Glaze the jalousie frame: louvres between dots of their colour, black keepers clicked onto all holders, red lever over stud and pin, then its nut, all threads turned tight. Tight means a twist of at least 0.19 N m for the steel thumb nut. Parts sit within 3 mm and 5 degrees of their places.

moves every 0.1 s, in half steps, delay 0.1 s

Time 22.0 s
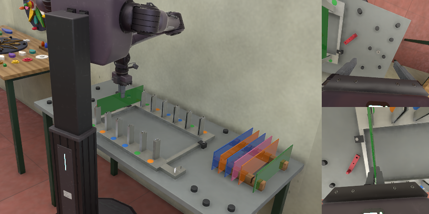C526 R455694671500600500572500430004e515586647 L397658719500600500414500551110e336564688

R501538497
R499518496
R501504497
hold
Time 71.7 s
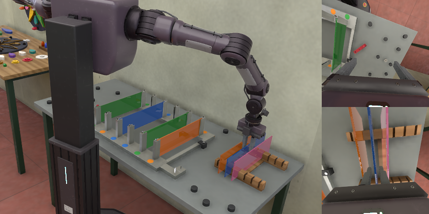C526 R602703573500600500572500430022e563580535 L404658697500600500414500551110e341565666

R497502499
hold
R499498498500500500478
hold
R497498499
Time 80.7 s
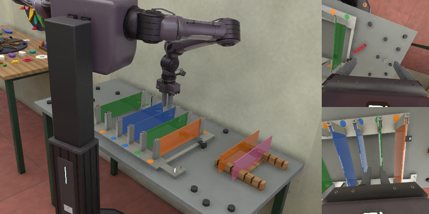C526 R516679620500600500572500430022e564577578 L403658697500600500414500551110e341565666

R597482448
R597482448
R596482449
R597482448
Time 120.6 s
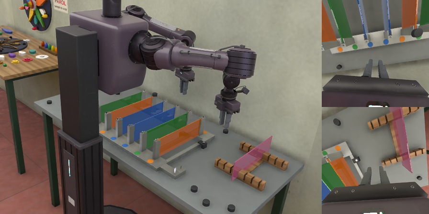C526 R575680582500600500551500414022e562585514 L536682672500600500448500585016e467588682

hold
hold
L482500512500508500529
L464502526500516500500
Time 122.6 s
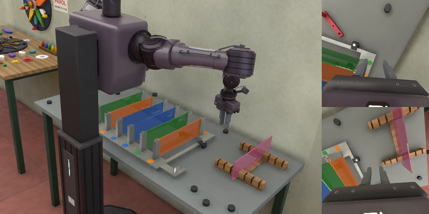C526 R574680582500600500551500414022e562585514 L476691720500600499552500586045e415584702

L432528552502538499500e467526498
L432530552503538501500
Re503496505 L432530552501538502500e476520497
L432530552500538500500e482522498
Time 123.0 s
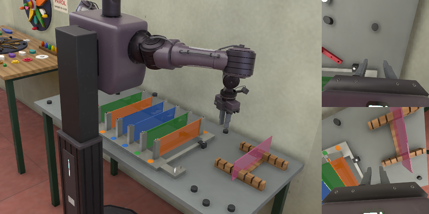C526 R574680583500600500551500414022e562585514 L461698733500600500574500567045e406589702

L432534550500536500500e489520498
Re503502505 L438534548502534499500e492524498
L449534539502528499500e497528499
L459532529500522500500e506524498
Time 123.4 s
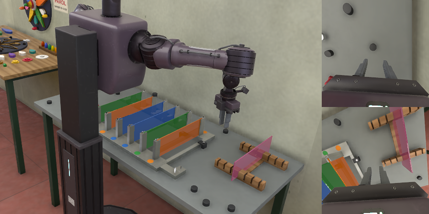C526 R574680583500600500551500414022e562585514 L447706744500600500589500545045e401593701

L473522520500516500500e513514501
L485514510502510499500e509510503
L492506503e507506503
Le504508502
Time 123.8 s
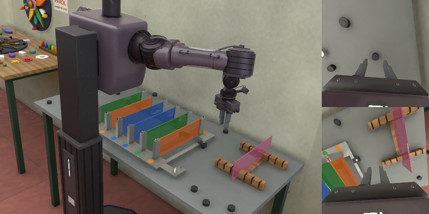C526 R574680583500600500551500414022e562585514 L442711748500600500594500535045e402597701

hold
hold
hold
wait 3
L502498496
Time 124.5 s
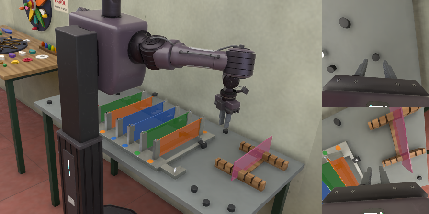C526 R574680583500600500551500414022e562585514 L442711748500600500593499536045e401597701

hold
hold
hold
L499512498
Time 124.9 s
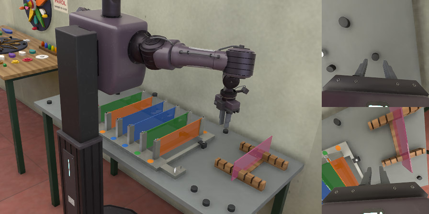C526 R574680583500600500551500414022e562585514 L442710748501600500593499536045e401597701

L500528500
L500540500498500501500
L500544500498500501460
L501534497500500500460
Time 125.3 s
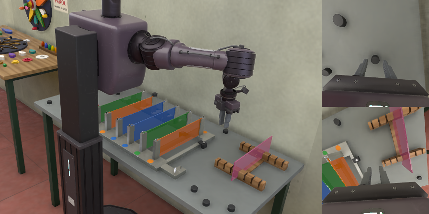C526 R574680583500600500551500414022e562585514 L442717748500600499593500536045e405601701

L499518498503500501460
L499506498
L498500497500500500461
hold
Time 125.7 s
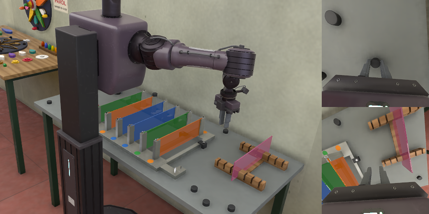C526 R574680583500600500551500414022e562585514 L442722748500600500593500536027e407604701

hold
hold
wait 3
L506484491500504500500
L516466480500512500500
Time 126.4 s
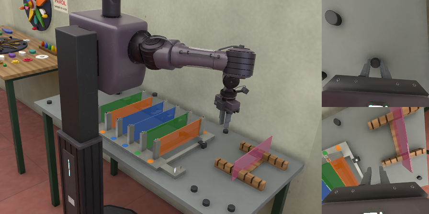C526 R574680583500600500551500414022e562585514 L442721748500600500593500536027e407604701

L528452467500522500500
L538448453500530500500
L547448445500536500500
L551450440500538500500e505468504
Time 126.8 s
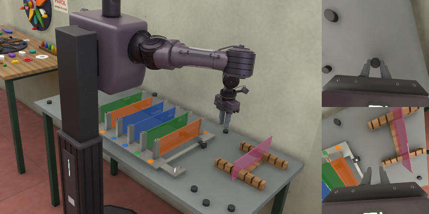C526 R574680583500600500551500414022e562585514 L448713742500600500598500521027e403598702

L551452440500538500500e512466504
L551452440499538498500e512472504
L550452441497538499500e514480503
L550452441498538501500e521484503
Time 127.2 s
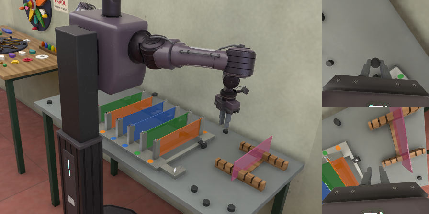C526 R574680583500600500551500414022e562585514 L460702728500600500600500491027e403591702

L551454440500538500500e526480502
L554456440500538500500e531478503
L551464440500538500500e540482502
L551474440500536500500e544482502
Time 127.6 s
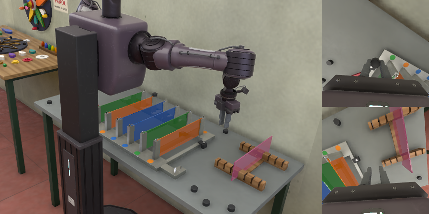C526 R574680583500600500551500414022e562585514 L472692715500600500593500463027e408586702

L543488445498530501500
L538498456499526498500
L527506468499518498500
L515504478500512500500
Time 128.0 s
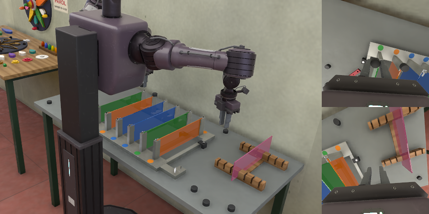C526 R574680582500600500551500414022e562585514 L482689704500600500581500441027e416584702

L505502489500506500500
hold
hold
hold
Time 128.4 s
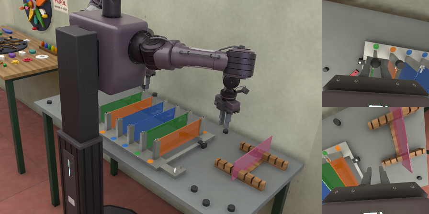C526 R574680582500600500551500414022e562585514 L484690701500600500578500437027e419584702

hold
hold
L497500502
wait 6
L496504498
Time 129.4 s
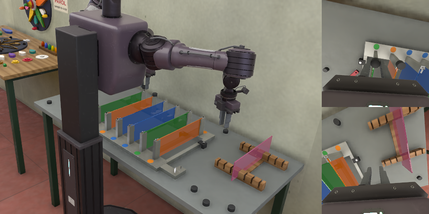C526 R574680582500600500551500414022e562585514 L484690701500600500578500437027e419584702

L495508496
L496512498
L499512498
L499508498
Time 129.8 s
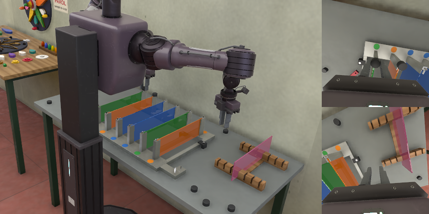C526 R574680582500600500551500414022e562585514 L484692701500600500578500437027e419585702

hold
hold
hold
L497502499
L497504499500500500510
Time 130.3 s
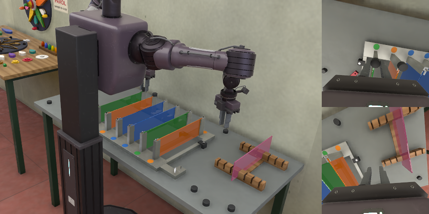C526 R574680582500600500551500414022e562585514 L484693701500600500578500437027e420586702

L497502499500500500509
hold
hold
hold
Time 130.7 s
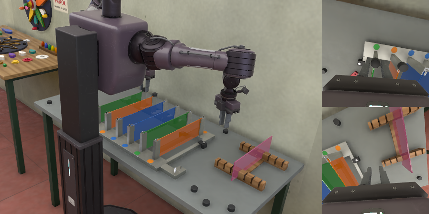C526 R574680582500600500551500414022e562585514 L484693701500600500578500437035e420586702

hold
L499496498
L500484500
L498472501
L498478501
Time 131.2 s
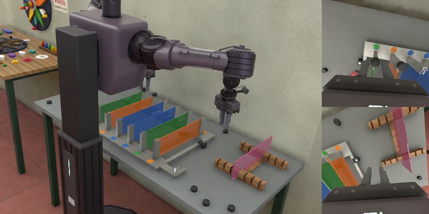C526 R574680583500600500551500414022e562585514 L484691701500600500578500437036e420586702

hold
hold
L497498499500500500481
hold
hold
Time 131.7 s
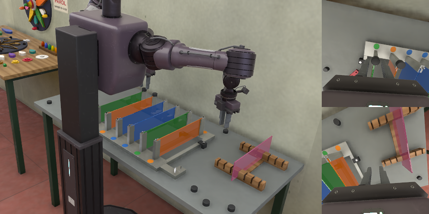C526 R574680583500600500551500414022e562585514 L484689701500600500578500437036e419584702

L499500498
hold
hold
L497500499
L497510499
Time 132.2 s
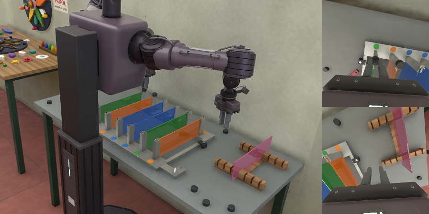C526 R574680582500600500551500414022e562585514 L484689701500600500578500437017e419584702

L497520499
L497524499
L497530499
L496534501
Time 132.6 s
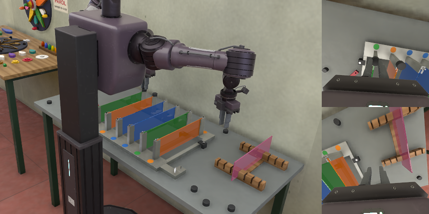C526 R574680582500600500551500414022e562585514 L484690701500600501578500437017e419585702

hold
L496520501
L496506501
L496504501
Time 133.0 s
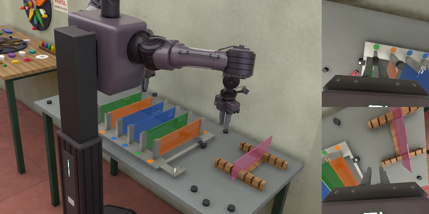C526 R574680582500600500551500414022e562585515 L484690701500600500578500437017e420585702

hold
L497504499
hold
L497500499
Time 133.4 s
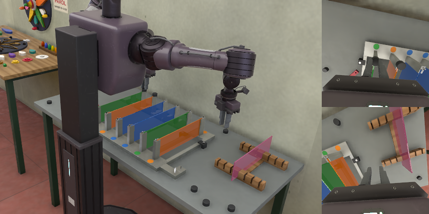C526 R574680582500600500551500414022e562585514 L484690701499600500578500437017e419585702

L494484502
L487464506500500500529
L470456520e466476499
L450460537e450476497
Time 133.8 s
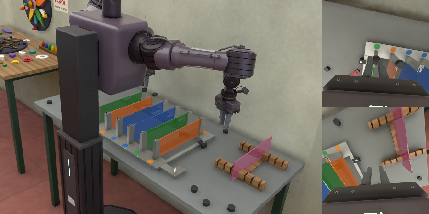C526 R575680583500600500551500414022e562585514 L483687702500600500578500437017e417584702

L432476552e439486495
L418494564500500500500
L414508569
L415516568
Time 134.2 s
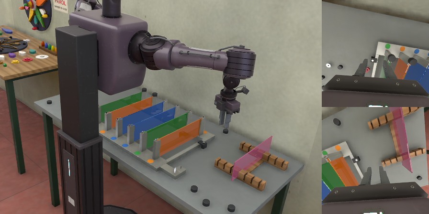C526 R574680582500600500551500414022e562585514 L470681713500600500578500437046e403581701

L419524566
L419532563e460524490
L419536563e468524492
L419536563e477528494
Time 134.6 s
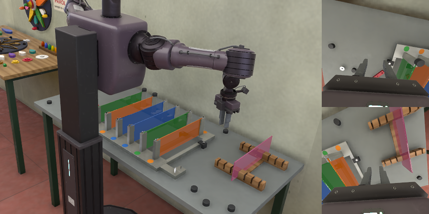C526 R574680583500600500551500414022e562586514 L451687728500600500578500437046e391585699

L421534562
L419536563
L422534563
L421536562
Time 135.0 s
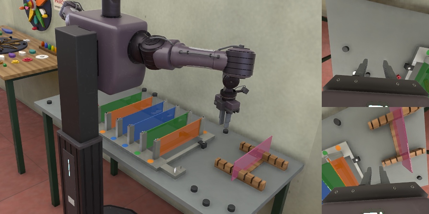C526 R574680583500600500551500414022e562585514 L434695743500600500578500437046e387590697

L421536562
L423534561
L433534551
L450532540e535540510
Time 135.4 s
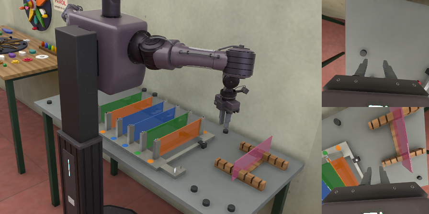C526 R574680583500600500551500414022e562585514 L416703757500600499578500437046e390594698

L471526521e526534502
L489522505e518526502
L497510499
hold
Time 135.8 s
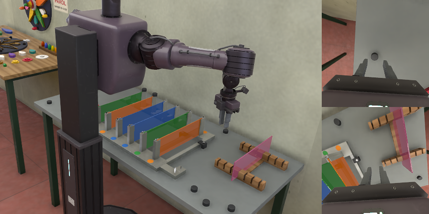C526 R574680583500600500551500414022e562585514 L409710763500600500578500437046e395601699

hold
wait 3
L501498497
L502496496
hold
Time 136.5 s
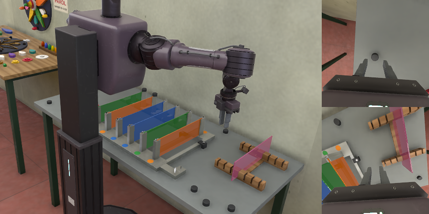C526 R574680583500600500551500414022e562585514 L409710763500600500578500437046e395601699

hold
hold
L498512497
L499528498
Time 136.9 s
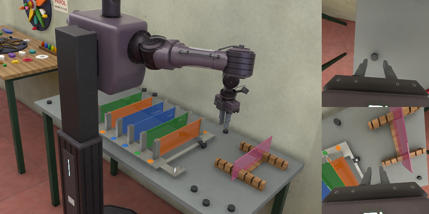C526 R574680583500600500551500414022e562585514 L409710763500600500578500437046e395601699

L500542500
L499546498500500500460
L499534498500500500460
L499518498502500499460
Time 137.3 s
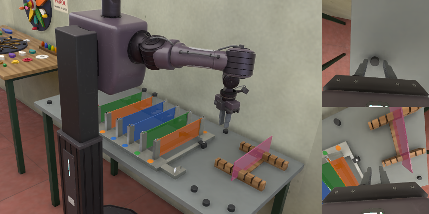C526 R574680583500600500551500414022e562585514 L409720763500600500578500437046e400607700

L498506497502500499460
L498498497500500500470
hold
hold
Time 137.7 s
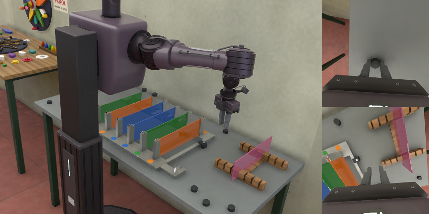C526 R574680583500600500551500414022e562585514 L409721763500600500578500437027e402609699

L501498497
hold
hold
L509484489
L523470477
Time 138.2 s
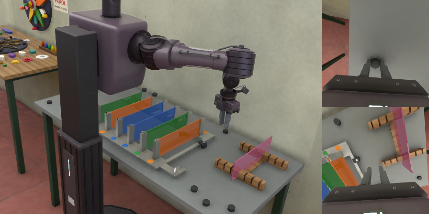C526 R574680583500600500551500414022e562585514 L409722763500600500578500437027e402609699

L543458460
L559452444
L570450435
L576456430
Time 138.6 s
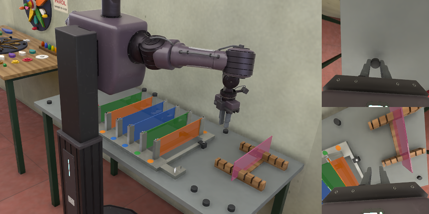C526 R574680583500600500551500414022e562585514 L418714755500600500578500437027e392601699

L579460431
L579460431
L579458431
L576460430e517484508
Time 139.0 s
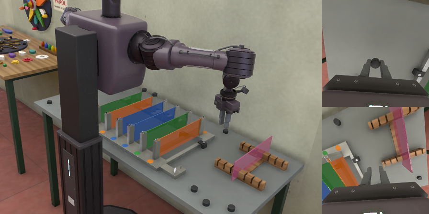C526 R574680583500600500551500414022e562585514 L435704741500600500578500437027e388596697

L576460430
L576460430
L576460430
L577460432
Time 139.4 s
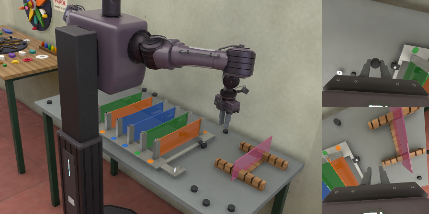C526 R574680583500600500551500414022e562585514 L452696725500600500578500437027e391594699

L577464432
L579470431
L578478429
L578482429e576496510
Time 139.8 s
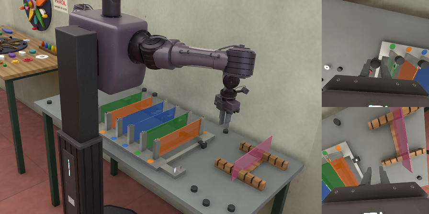C526 R574680583500600500551500414022e562585514 L470688710500600500578500437027e401593701

L580488428e586484508
L581494427e593484503
L581498427e596496497
L580500428e594504490
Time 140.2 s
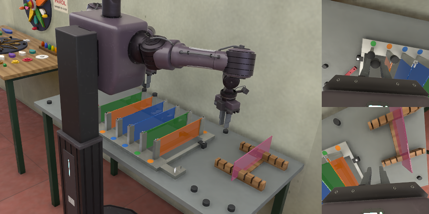C526 R574680582500600500551500414022e562585514 L488685694500600500578500437027e419591703

L578506429e596498482
L574508434e593492474
L562512445e579500472
L548516456
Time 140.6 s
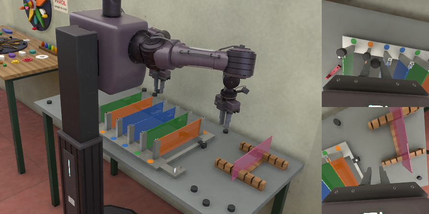C526 R574680583500600500551500414022e562585514 L506687679500600500578500437027e440590698

L529512471
L516506485
L506502494
L499500498
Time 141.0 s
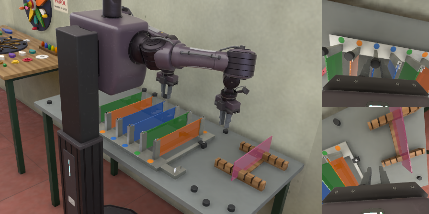C526 R574680582500600500551500414022e562585514 L514689672500600500578500437027e449592694

hold
hold
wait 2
L494500502
hold
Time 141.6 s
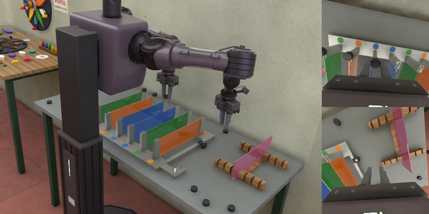C526 R574680582500600500551500414022e562585514 L514690672500600500578500437027e450592694

hold
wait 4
L498504501
L498510501
L497512499
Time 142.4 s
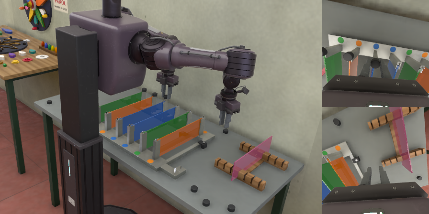C526 R574680582500600500551500414022e562585514 L514690672500600500578500437027e450592694

L497512499
L497508499
hold
hold
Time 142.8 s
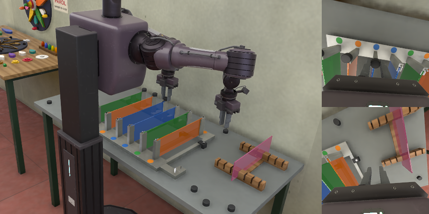C526 R574680582500600500551500414022e562585514 L514693672500600500578500437027e450594694

L497500499
L497504499500500500510
L497502499500500500508
L497500499
hold
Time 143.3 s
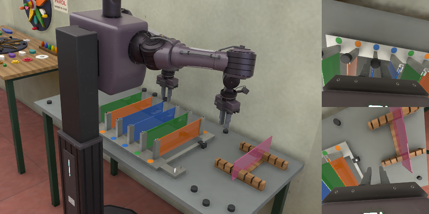C526 R574680582500600500551500414022e562585514 L514693672500600500578500437027e450594694

hold
hold
L496496501
L496482501
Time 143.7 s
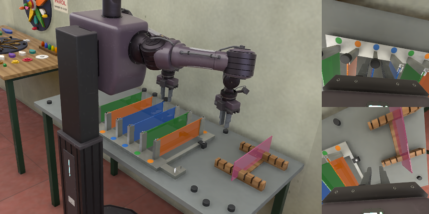C526 R574680582500600500551500414022e562585514 L514694672500600500578500437035e450594694

L498470501
L498476501
hold
hold
